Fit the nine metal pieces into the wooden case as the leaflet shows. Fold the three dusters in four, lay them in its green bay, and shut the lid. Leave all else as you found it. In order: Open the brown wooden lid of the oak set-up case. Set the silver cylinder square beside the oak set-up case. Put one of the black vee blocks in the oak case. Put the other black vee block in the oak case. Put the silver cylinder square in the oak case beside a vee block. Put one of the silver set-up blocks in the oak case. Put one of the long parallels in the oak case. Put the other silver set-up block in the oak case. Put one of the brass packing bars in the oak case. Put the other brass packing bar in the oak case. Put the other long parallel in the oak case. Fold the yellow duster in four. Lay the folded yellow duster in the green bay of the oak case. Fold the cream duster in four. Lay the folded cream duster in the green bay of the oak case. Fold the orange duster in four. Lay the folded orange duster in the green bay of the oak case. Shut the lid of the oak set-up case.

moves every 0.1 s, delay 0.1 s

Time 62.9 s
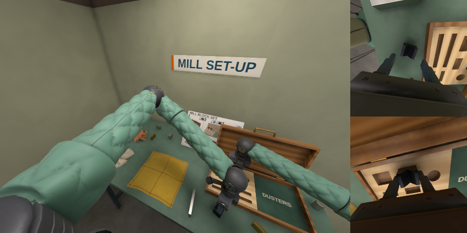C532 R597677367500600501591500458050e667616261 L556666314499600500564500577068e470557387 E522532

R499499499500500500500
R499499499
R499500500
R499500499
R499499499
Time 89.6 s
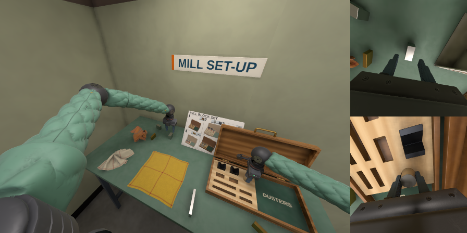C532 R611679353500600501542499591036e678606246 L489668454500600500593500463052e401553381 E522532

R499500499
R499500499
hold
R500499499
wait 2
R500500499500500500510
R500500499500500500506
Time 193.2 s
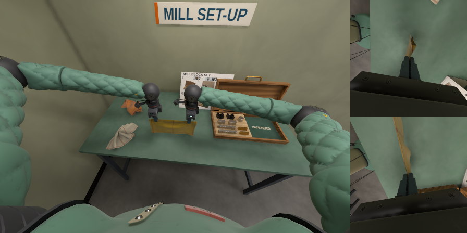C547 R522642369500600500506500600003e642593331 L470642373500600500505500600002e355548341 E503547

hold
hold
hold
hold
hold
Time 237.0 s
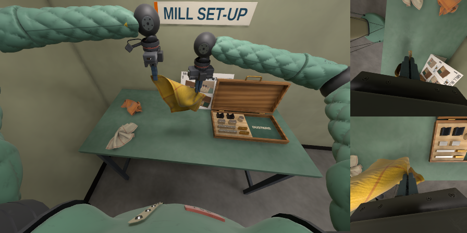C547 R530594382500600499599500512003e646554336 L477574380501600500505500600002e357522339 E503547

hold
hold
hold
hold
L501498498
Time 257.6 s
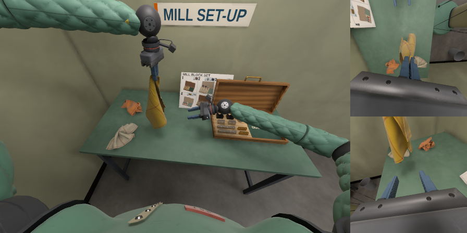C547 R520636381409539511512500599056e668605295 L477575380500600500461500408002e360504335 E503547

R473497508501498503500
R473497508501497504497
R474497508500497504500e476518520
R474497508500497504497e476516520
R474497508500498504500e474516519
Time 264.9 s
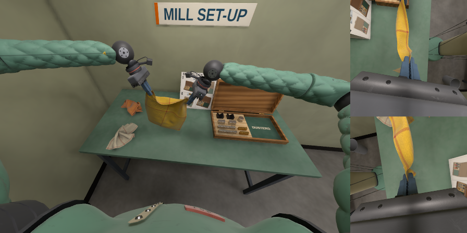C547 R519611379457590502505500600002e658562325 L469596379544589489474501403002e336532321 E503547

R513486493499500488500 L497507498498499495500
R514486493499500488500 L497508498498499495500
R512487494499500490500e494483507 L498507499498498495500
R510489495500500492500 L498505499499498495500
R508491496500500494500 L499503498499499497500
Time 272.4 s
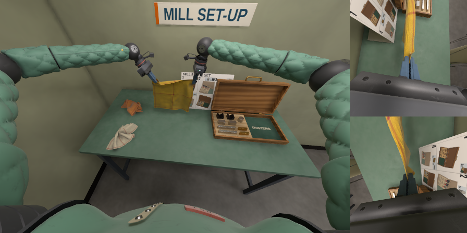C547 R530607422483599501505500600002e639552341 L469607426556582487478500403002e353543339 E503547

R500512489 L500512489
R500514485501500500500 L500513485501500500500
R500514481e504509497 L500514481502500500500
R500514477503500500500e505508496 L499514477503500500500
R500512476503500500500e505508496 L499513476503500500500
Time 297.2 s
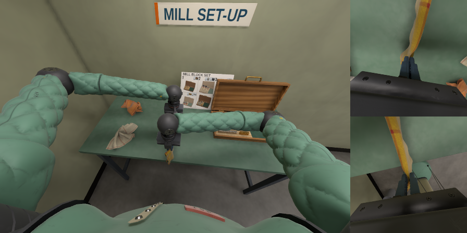C547 R494649327500600500600500490009e617610340 L499649379500600500400500510002e379565357 E503547

R516511497500500505500 L516511498501500505500
R518510497501500507500 L518510497501500507500
R519510496501500507500 L519509498501500507500
R518510497501500507500 L518510497501500507500
R517510497501500508500e533507469 L517510497501500508500
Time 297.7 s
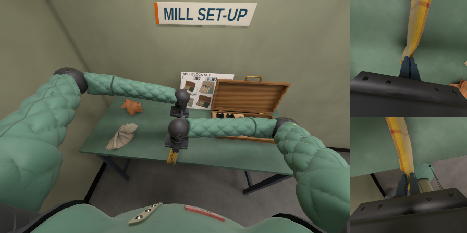C547 R501655326492600501599508490009e630612331 L507655378492600501401492510002e391567362 E503547

R515510497501500508500e533509467 L516510498501500508500
R515511497501500508500e532505468 L516510498501500508500
R515511497501500508500 L515510498502500508500
R514511497501500508500 L514510498502500508500
R514511497501500508500 L514510498501500508500
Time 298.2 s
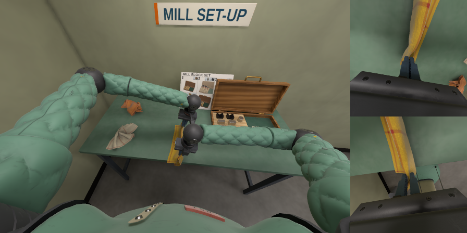C547 R510662325479598502597521490009e646615315 L515662377478598502403478509002e407569367 E503547

R513510497501500508500 L513510498501500507500
R512510497500500508500 L512511498501500507500
R512511497500500508500 L512511498501500508500
R513511497501500508500 L513510498501500508500
R513510497501500508500 L513510497501501508500
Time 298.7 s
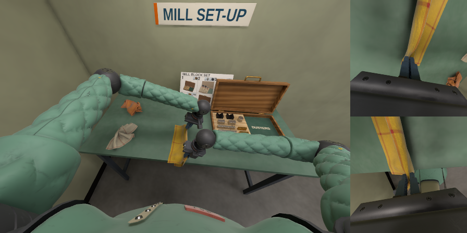C547 R517668324465594503593535490009e659615300 L522668377465593503407464509002e423572370 E503547

R513511497501500508500 L513511498502501508500
R512511497501500508500 L512510499502500508500
R512510497501500508500 L512510498501500507500
R511510498501500507500 L511510498501500507500
R510509498501500507500 L510509498501500507500
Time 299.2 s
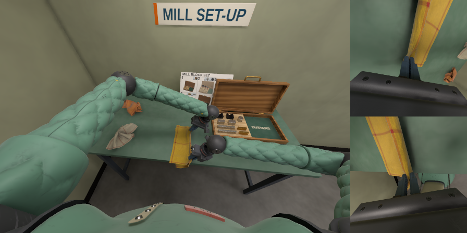C547 R523674324452587505587549491009e669612286 L528674376452587505413451508002e439575371 E503547

R508508498500500506500 L509507499501500506500
R507506498500500504500 L506505499501500505500
R504503498500500503500 L504503499
R501501498 L501501499501500501500
hold
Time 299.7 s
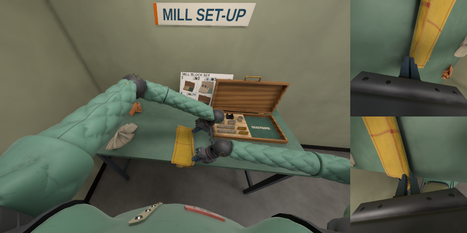C547 R528678323444582505582557491009e674609278 L533678376443582505418443508002e449578370 E503547

hold
hold
hold
hold
hold
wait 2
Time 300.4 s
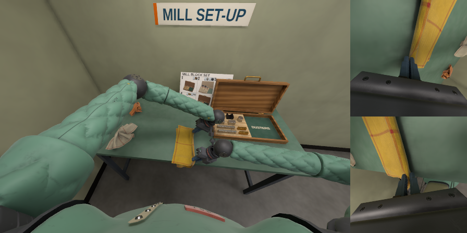C547 R528678323443582505582557491009e674609277 L533678376443582506418443507002e450578370 E503547

R499499499501500500513 L499499500500500500520
hold
hold
hold
hold
hold
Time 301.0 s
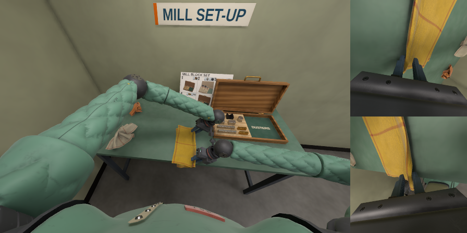C547 R528678323443582506582557492022e674609277 L533678376443582506418443508022e450578370 E503547

hold
hold
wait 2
R497498499 L498498499
Re499497506 L497498499
R497499499
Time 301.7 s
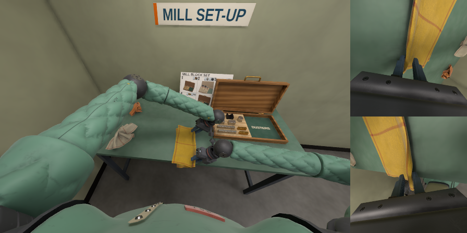C547 R527678323443582506582557492022e674609277 L533678376443582506418443508022e450578370 E503547

R498499499
hold
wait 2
R501497498500500498500 L501496499500501498500
R502494498499500496503 L504493498500501496503
R504490498499500495500 L506488498499500493500
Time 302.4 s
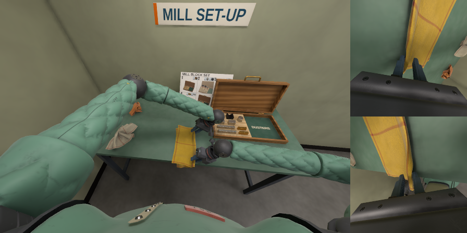C547 R527678323444583506582557491022e674608278 L533678376444582506418443508022e449578370 E503547

R506488498499499493504 L508485498499500491505
R509485498499499491500 L506481499498501489500
R510483498499499489503 L504480498498503487500
R509485496500497490500 L498481498498505487500
R507488496501494491500 L492481499497507488505
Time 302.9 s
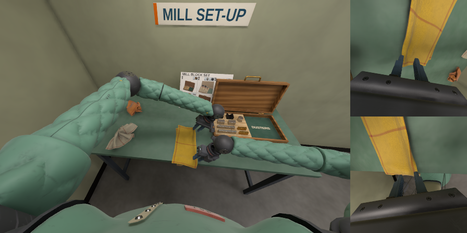C547 R532672323455589504589545491029e674605282 L536670375458591505410458511027e441575371 E503547

R506490496501492493500 L489481500497508488500e468492500
R506490496501491493505 L488481499497508488503
R506491495501491493500 L488481499497508489500
R506491495501491493500 L487482499497508489503
R506491495501491493500 L487482499497508488500
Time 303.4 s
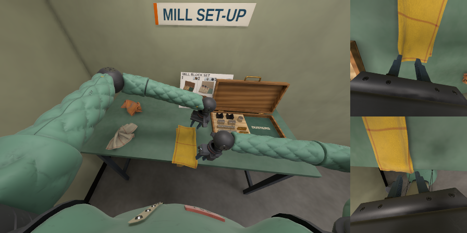C547 R536667321467594501594533504034e673602286 L532662375479598504406478525035e423570370 E503547

R506490496501491493506 L487482498497508488500
R505491495501492493500 L485483497497508490500
R506490496502491493500 L482484495497508491500
R506491495502491493500 L474487491498507494500
R506490496501491493505 L466491486499506498503
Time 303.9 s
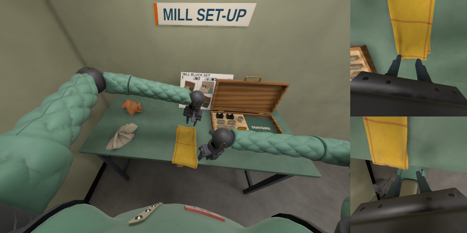C547 R540663319479598499596521520040e673599291 L525653375498600501408498539038e404569367 E503547

R505490496501492493500 L462493484500505500500
R506490496501491493500 L461493484500506500500e465492488
R506490496501491492500e496492514 L461493484500506500500
R506491496501491493505e496491513 L462493485500505500500
R505492497501493494500 L466494486499505501500
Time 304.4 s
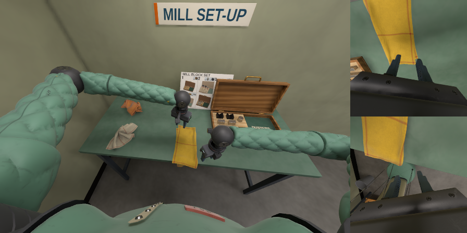C547 R544658318491600498593509535045e671596296 L507649368501600501413500549041e384565360 E503547

R504493497501494495500 L471495488499504501500
R503493497501495496500 L478495491500503500500
R502495497501496497500 L485497494500502500500
R501497498500498498500 L492498496
R500499499
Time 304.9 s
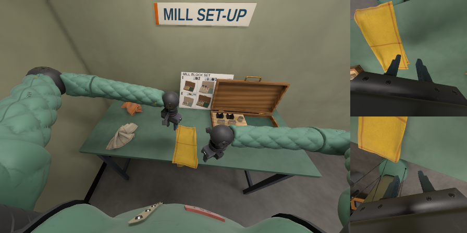C547 R546655317499600500589501545050e670593300 L495647363500600500416500555041e372563354 E503547

hold
hold
R496499500500498500500 L500500501500499500500
R492500501500496500500 L502501503500498500500
R487502503500493500500 L504504506500496500500
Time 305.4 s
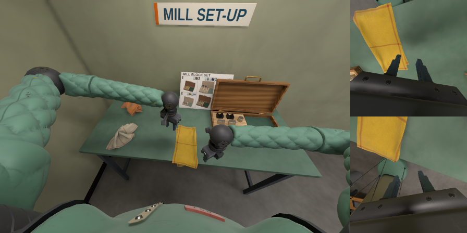C547 R546655317500600499589500546050e670593301 L494648363500600500416500554041e372563354 E503547

R483503504501490500500 L506506508500494500500
R478504506501488500500 L508507511500492500500
R476505507500486500497 L509508513501491500497
R474505507500485500500 L510509514501491500500
R475505506500485500500 L510509514500491499500
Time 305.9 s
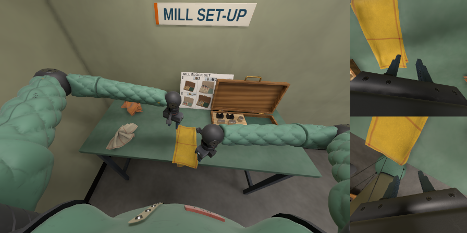C547 R537657320500600500579500562050e662597310 L498651368499600500410500544041e376566356 E503547

R474505507500485500500 L511508514500491499500e514508506
R475505507500485500500 L510508514501491500500e514507506
R475505507501485500500 L510508514501491500500e515508506
R475505506501485500497 L510509513500491500500e516509506
R475505507500485500500 L510509513500491500500
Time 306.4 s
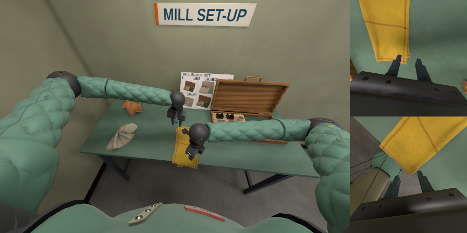C547 R525661324500600500559500581047e649600321 L504657375500600500404500529038e383570358 E503547

R474504507500485500500e475499522 L511509514500491500500
R474505507500485500500 L511509514501491499500
R475505507500484500500 L510509515501491500500
R475505507500485500500 L510509514500491500500
R476505507501486500497 L511508513500491500500
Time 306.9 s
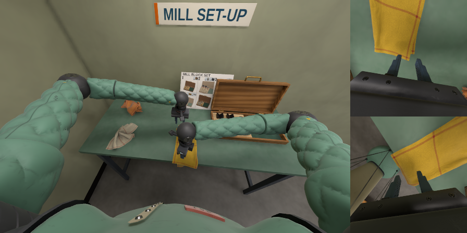C547 R512664328501600500535500594044e636601332 L509662383500600500401500513038e390574361 E503547

R478505506501487500500 L509507512501492500500
R482503504500488500500 L508506510501494500500
R486502503500491501500 L506504507500495500500
R490501502500494501500 L504503504500496500500
L502500501
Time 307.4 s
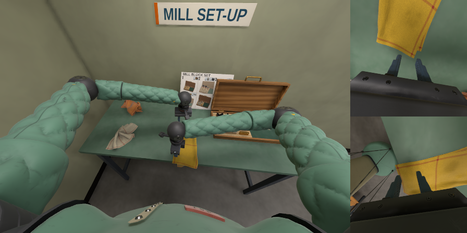C547 R502666331500600500513500599041e626602339 L514666389500600500400500501038e396577362 E503547

R498499499 L501499500
hold
hold
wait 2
R501499499
hold
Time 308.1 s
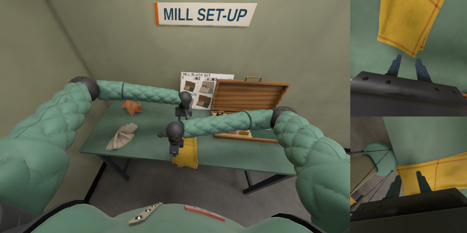C547 R500667331500600500511500599041e625602339 L514667390500600500400500499038e396577362 E503547

hold
R500499499
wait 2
R500502499 L500502498
R500505499 L500505498
R500510499 L500509498
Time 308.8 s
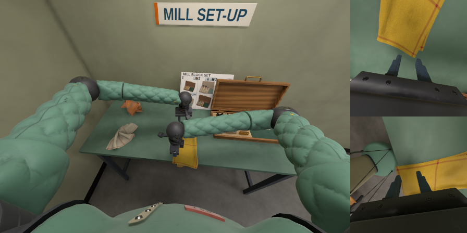C547 R501668331500600500511500599041e625602339 L514668390500600500400500499038e396578362 E503547

R499513499500499500500 L500512498500500499503
R499517499 L500517497
R499518499e497505499 L500518497
R500517498e498504499 L500518498
R500514499e499505498 L500515499
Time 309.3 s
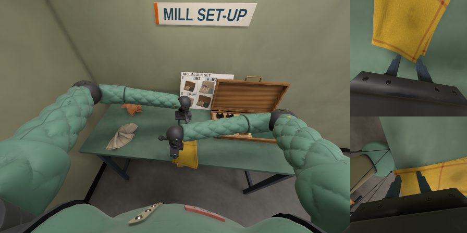C547 R501676331500600500510500599041e625605338 L515676389500600500400500499041e397582361 E503547

R500511499e501507496 L500510499
R500508499 L500506499
L500503499
hold
hold
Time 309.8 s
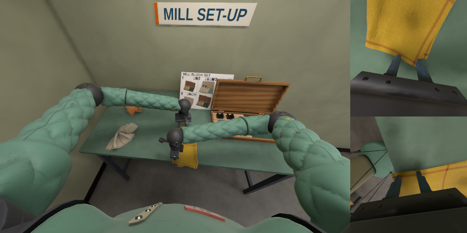C547 R501680331500600500510500599041e624607337 L515680389500600500400500499041e398585361 E503547

hold
R499500499 L499499499
L499500499
R500501499 L500501499
R500502499 L500502499
R500502499 L500502498
R500502499 L500502498
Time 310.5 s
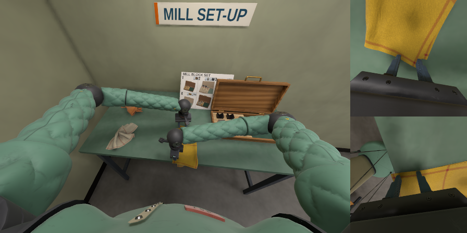C547 R501681331500600500510500599041e624608337 L515681389501600500400501499041e398586361 E503547

R500502499 L500501499500500500497
L500502499
R500502499500500499497
R500502499500500499509 L500501499
R500502499500500500492 L500501499500500500495
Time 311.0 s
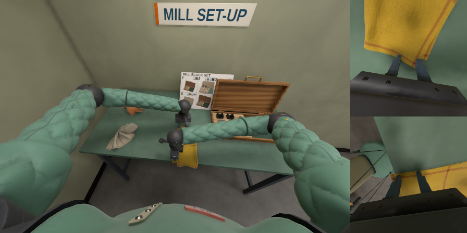C547 R501682332500600500510500599041e624608337 L515682390500600500400500499038e398586361 E503547

hold
R500501499
hold
hold
hold
R500501498499500500496 L499501499500499499495
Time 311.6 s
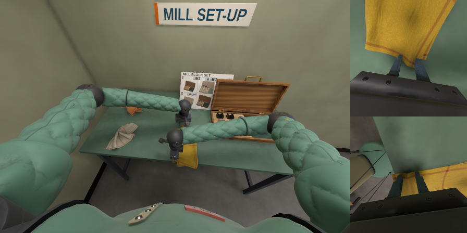C547 R501682332500600501510499599033e624608337 L515682390500600500400500499034e399586361 E503547

hold
L500501499501500500500
hold
R500502498500500500493 L500501499500500500495
hold
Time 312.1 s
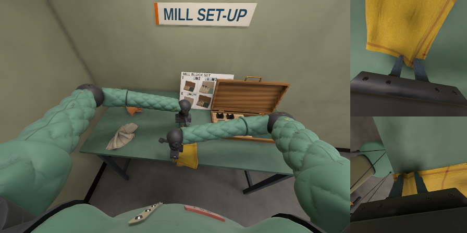C547 R501682332501600500510500599030e624608337 L515682389500600500400500498029e399586361 E503547

R499501497
hold
R500501498499500500495 L500501500501500499494
R500501498
hold
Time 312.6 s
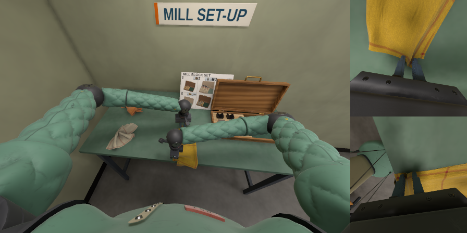C547 R501682332501600500510500599020e624608337 L515682389500600500400500498019e398586361 E503547

hold
R500502498500500501494 L500501500500500500495
hold
hold
hold
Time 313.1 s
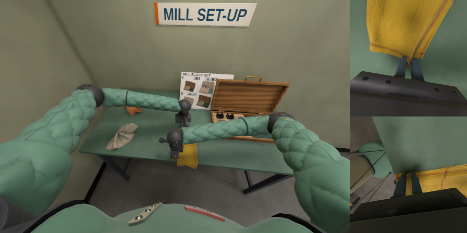C547 R501682332500600501511499599015e624608337 L515682389500600499400500498014e398586361 E503547

R499501497499500500494 L500501500501500500495
hold
hold
R500502497
R500502497499500500497 L500501500501500499497
hold
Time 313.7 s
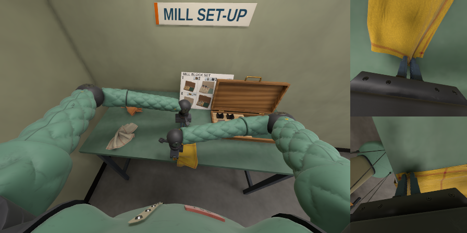C547 R501682332500600501511499599010e624608337 L515682389500600499400500498009e398586361 E503547

R499501497 L500501500501500500504
hold
L500501500500500500495
R500502496
hold
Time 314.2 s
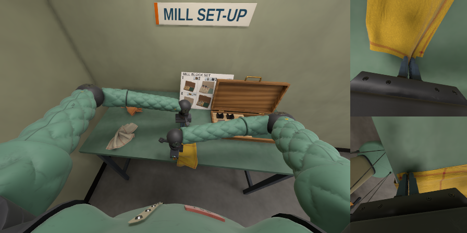C547 R501682332501600501511499599005e624608337 L515682389500600499400500498006e398586361 E503547

hold
R499501497
hold
hold
R499502497
hold
hold
hold
R499501497
hold
hold
hold
R499502496
hold
hold
R499501497
hold
hold
hold
R499502497
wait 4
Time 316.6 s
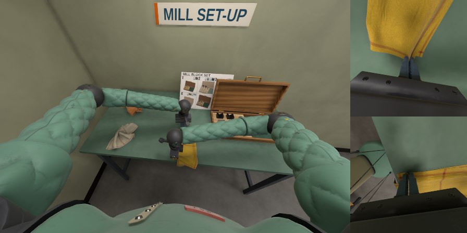C547 R501682332501600501511499599005e624608337 L515682389500600499400500499003e398586361 E503547

R499501496
hold
hold
R499502497
hold
hold
R499501497
hold
hold
R499502497
hold
hold
hold
R499501497
hold
hold
R500502497
hold
hold
R499501497
hold
R499502497
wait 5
L499501499
R499501497 L499501497
L499501496
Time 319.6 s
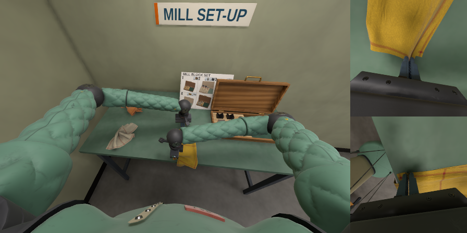C547 R501682332501600501511499599005e624608337 L515682389500600499400500499003e398586361 E503547

R499500497 L499500496
R500497497 L500497497
R500493497 L500493498
R500487498500499500495 L500488498
R500482498 L499483498
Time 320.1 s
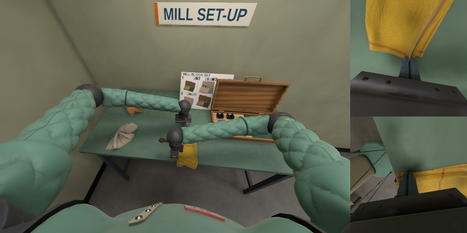C547 R501681331500600500511500599004e624608336 L515681387500600499400500498003e398586361 E503547

R500478498 L499478498
R500475498 L498475499501501500500
R500473499 L497474499
R500473499 L496475500500502500500
R500474499 L496476499
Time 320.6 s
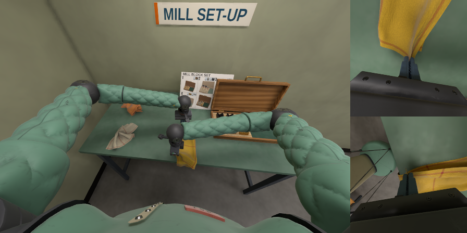C547 R501670331500600500510500599003e625603339 L514670387500600501400500499003e395581361 E503547

R500473499 L497475500500502500500e498487502
R501473499e503484505 L497474500
R501473499e503484505 L497474499500502500500
R500474499e503485505 L496474499
R500473499499499501500 L496475499500501500500
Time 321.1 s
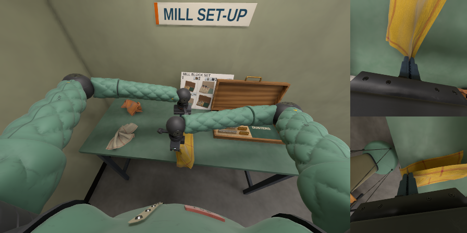C547 R501656331500600500510500599003e625596341 L512658387500600500400500502003e392573361 E503547

R499473499 L495475500501502500500
R499473499 L495475500
R497474499 L494475499500502500500
R496474499 L493476499
R495473500 L492475500
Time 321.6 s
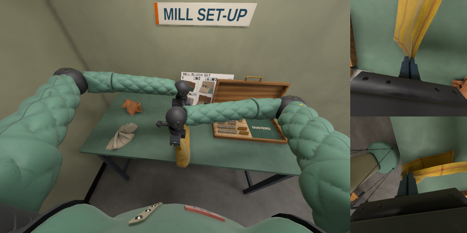C547 R501643331499600499509501600003e625589344 L510646388500600501400500505003e388567361 E503547

R494474499 L491476500500501500500
R493474499 L491476499
R492474499 L491476499500501500500
R492474500 L490476499500501500500e495489498
R493475499 L490477499e495488498
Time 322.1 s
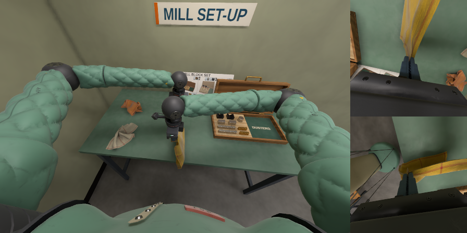C547 R498630332499600499509501600003e622582348 L505634388501600501400501507003e383561359 E503547

R493474500 L490476500500501500500
R493474499 L491477500
R492474499 L491476500500501500500
R492474500 L491476499
R494478499 L492479499500501501500
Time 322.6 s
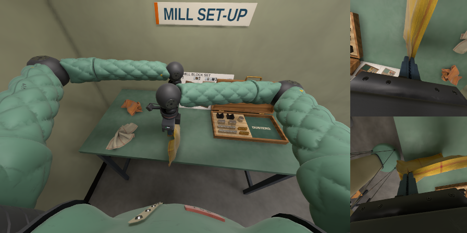C547 R494617332499600499509501600003e617575352 L500622389501600501400501508003e378554357 E503547

R495480499 L493482499
R497485499 L496486499500501500500
R498489499 L497490499
L499494499
R500497499
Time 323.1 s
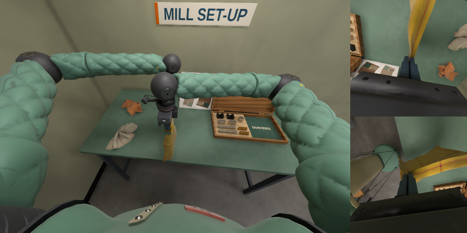C547 R492608332500600499509501600003e613570354 L497614389501600501400501510003e375550355 E503547

hold
hold
hold
hold
hold
